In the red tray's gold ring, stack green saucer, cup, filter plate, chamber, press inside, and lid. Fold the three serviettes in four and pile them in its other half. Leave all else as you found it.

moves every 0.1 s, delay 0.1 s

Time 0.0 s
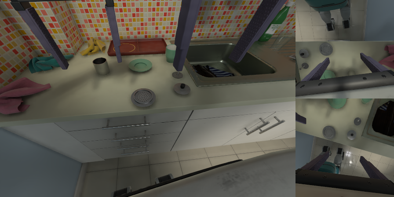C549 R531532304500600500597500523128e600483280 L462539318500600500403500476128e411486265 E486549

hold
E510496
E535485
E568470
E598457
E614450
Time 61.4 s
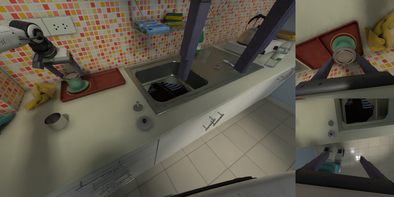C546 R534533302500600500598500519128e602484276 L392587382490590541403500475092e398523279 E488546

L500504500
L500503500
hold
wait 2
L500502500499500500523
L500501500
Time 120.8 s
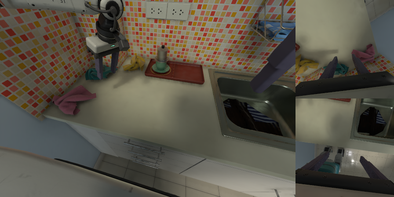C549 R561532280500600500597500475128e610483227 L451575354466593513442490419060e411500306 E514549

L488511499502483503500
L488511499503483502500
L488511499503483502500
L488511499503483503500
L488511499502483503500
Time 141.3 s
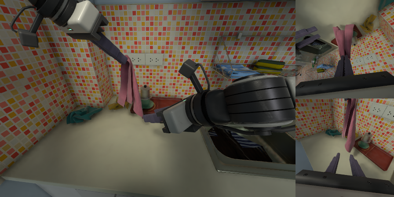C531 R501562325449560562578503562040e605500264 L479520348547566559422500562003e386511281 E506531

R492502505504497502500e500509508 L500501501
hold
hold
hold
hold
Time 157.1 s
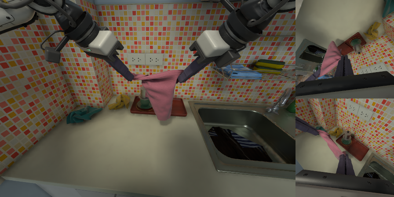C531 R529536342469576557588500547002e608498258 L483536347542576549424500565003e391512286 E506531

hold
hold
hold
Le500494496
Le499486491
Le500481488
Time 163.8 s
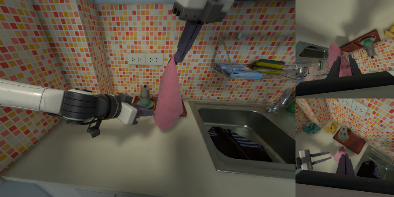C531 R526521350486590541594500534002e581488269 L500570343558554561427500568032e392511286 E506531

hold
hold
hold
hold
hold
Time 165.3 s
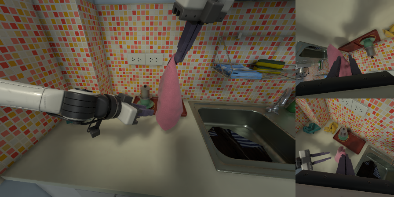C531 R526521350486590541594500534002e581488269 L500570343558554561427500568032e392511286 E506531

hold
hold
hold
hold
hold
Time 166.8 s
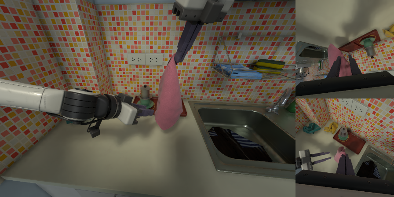C531 R526521350486590541594500534002e581488269 L500570343558554561427500568032e392511286 E506531

hold
hold
hold
hold
hold
hold
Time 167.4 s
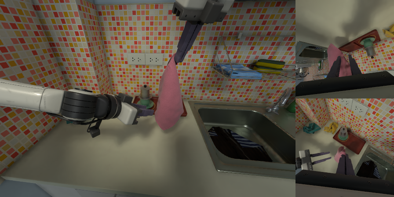C531 R526521350486590541594500534002e581488269 L500570343558554561427500568032e392511286 E506531

hold
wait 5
R500500500500501501500 L500500500499499499500
R501501499499503503500 L501500500497498497500
R502501498498505504500 L501500500494496495500
R503502498498507506500 L502500500492494494500
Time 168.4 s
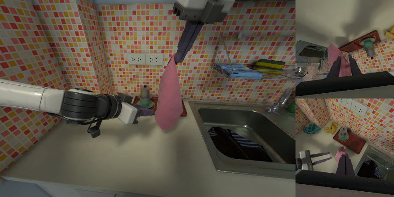C531 R526521350485590541595502532002e581488269 L500570343558554561426503567032e392511286 E506531

R503502498497509508500 L502501499490492493500
R504502497496511509500 L503501499489491491500
R504502497496511509500 L503500500489491490500
R504503497496511508500 L503500500488491490500
R504503497496511508500e509500495 L503500500488490491500
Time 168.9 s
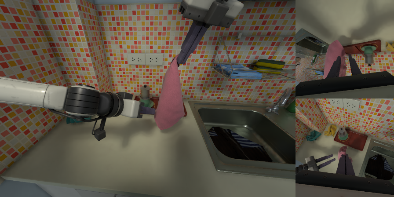C531 R528522348479590539597517514002e586490268 L502571343557557559419527553032e392513287 E506531

R504502498497511509500e510500494 L503500500489490491500
R504501497497510509500e511502495 L503500499489491491500
R504502497496510509500e511503496 L503500499489491490500
R503502498496511509500 L503500500488491490500
R503502498496511509500 L503500500488491491500e501501502
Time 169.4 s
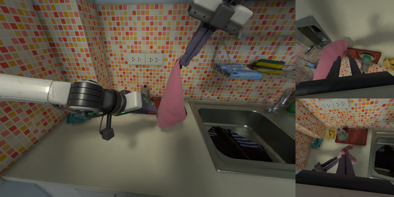C531 R530523347472588538594534492002e592490265 L503571342557560556419551529032e393515289 E506531

R504502498497511509500 L503500500489491491500
R505502497497511509500 L503500499489491490500
R504502497496511509500 L503500500489491490500
R503502498496510508500 L503500500488491491500
R504502498496510508500 L503500500488491491500
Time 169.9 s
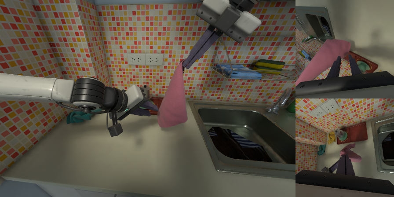C531 R532524346465585539583548470002e598492262 L505571342559561553427569501032e393517290 E506531

R505501498496511509500 L504500499489491490500
R504501498497511509500 L503500499489491490500e501502501
R504502498497511509500 L503499500489491491500
R504502498496511509500 L503499500489491491500
R504501498494510508500 L503500500488490491500
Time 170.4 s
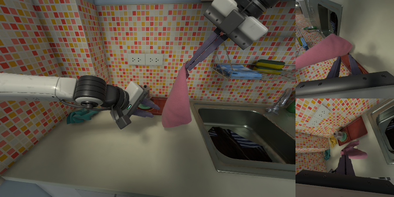C531 R535526345459581541566558451002e604494259 L507571342561562550443577473032e393519291 E506531

R503501499493510507500 L502501499488490491500
R503501499492510507500 L503501498489491490500
R503500499492509507500 L502501499489491490500
R504500500491509507500 L502501499489491491500
R503501500491509506500e497498500 L502501499489490491500
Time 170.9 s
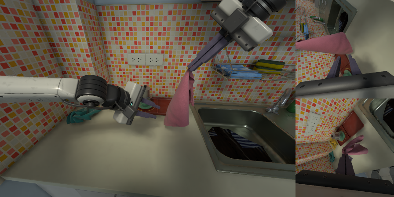C531 R536526344455580539546558433002e606496258 L508571342563562547464577447032e393523292 E506531

R503501499491509506500 L502502498489490491500
R503500499491509506500 L502501498489491490500
R504500500491509507500 L502501499488491490500
R503500500491509507500 L502501499488490491500
R503500500491510507500 L502501499489490491500
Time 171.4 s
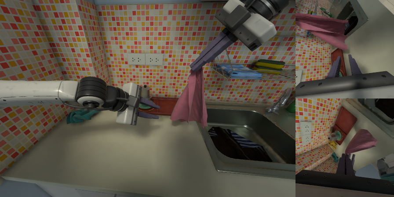C531 R538526344451581533526549417002e605495259 L509572341566561545490566426032e392527292 E506531

R503500499491510506500 L502501498489491491500e499504500
R503500499491509506500 L502501499489491491500
R503500500491509507500 L502501499489490491500
R503501500490509507500 L502501499489490490500
R503500500490509507500 L502501499489491490500
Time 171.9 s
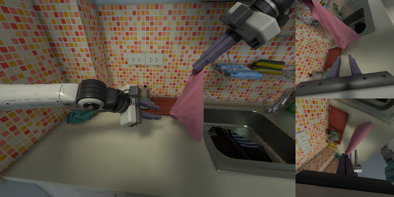C531 R540526343446579528504536407002e605496259 L510572340567559545515548414032e392530293 E506531

R502499500491509506500 L502500499489491491500
R503500500491509506500 L502501499488491491500
R504500500491509507500 L502501498488491491500
R503500500491509507500 L502501499489490491500
R502500500491509506500e501499498 L502501499489490491500
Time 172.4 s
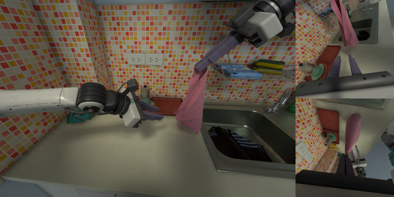C531 R542526343440577524484517403002e606498260 L511573339570557544538523410032e391534293 E506531

R502499500492508506500 L502501499490492491500
R502499500493507505500 L501501499492493493500
R502500500495505503500 L501500499494495495500
R501500500497503502500 L501500500496497497500
hold
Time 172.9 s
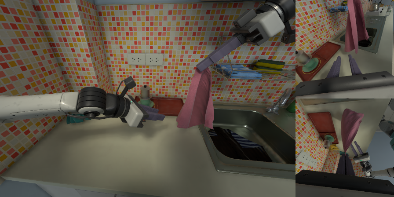C531 R543526343436574522469501405002e607498260 L512573339571554545552502415032e391538293 E506531

hold
hold
hold
hold
hold
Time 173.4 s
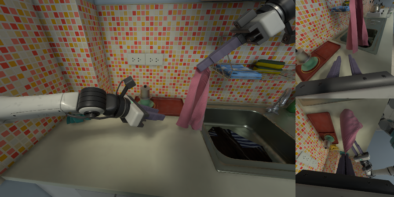C531 R543526343436573522468500405002e607499260 L512573339571554545553500416032e391539293 E506531

hold
hold
hold
hold
hold
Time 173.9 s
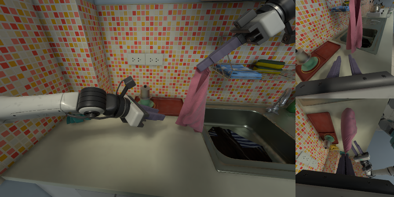C531 R543526343436573522468500405002e607499260 L512573339571554545553500415032e391539293 E506531

hold
hold
hold
hold
hold
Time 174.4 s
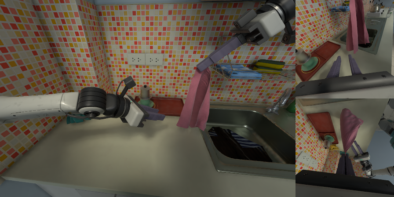C531 R543526343436573522468500405002e607499260 L512573339571554545553500415032e391539293 E506531

hold
hold
hold
hold
hold
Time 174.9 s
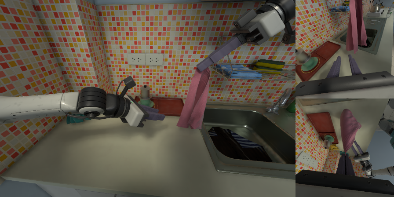C531 R543526343436573522468500405002e607499260 L512573339571554545553500415032e391539293 E506531

hold
hold
hold
hold
hold
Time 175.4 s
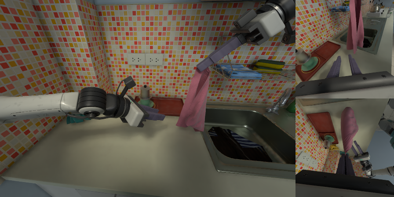C531 R543526343436573522468500405002e607499260 L512573339571554545553500415032e391539293 E506531

hold
hold
hold
hold
hold
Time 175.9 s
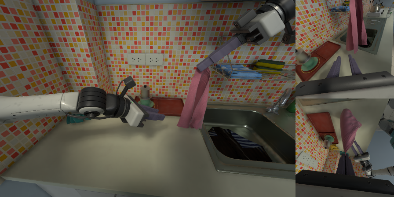C531 R543526343436573522468500405002e607499260 L512573339571554545553500415032e391539293 E506531

hold
hold
hold
hold
hold
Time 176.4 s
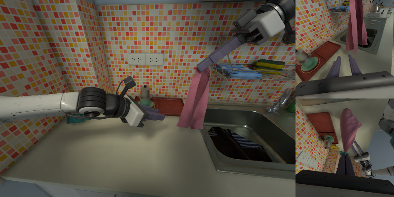C531 R543526343436573522468500405002e607499260 L512573339571554545553500415032e391539293 E506531

hold
hold
hold
hold
hold
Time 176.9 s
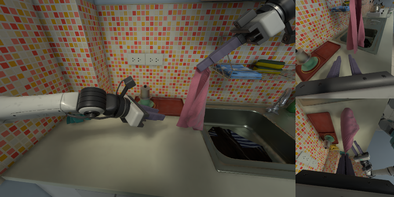C531 R543526343436573522468500405002e607499260 L512573339571554545553500415032e391539293 E506531

hold
hold
hold
hold
hold
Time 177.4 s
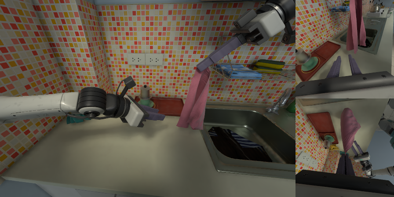C531 R543526343436573522468500405002e607499260 L512573339571554545553500415032e391539293 E506531

hold
hold
hold
hold
hold
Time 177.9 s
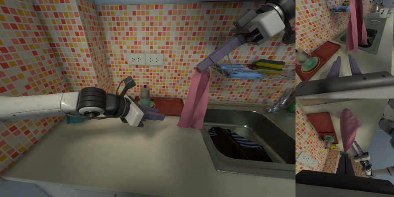C531 R543526343436573522468500405002e607499260 L512573339571554545553500415032e391539293 E506531

hold
hold
hold
hold
hold
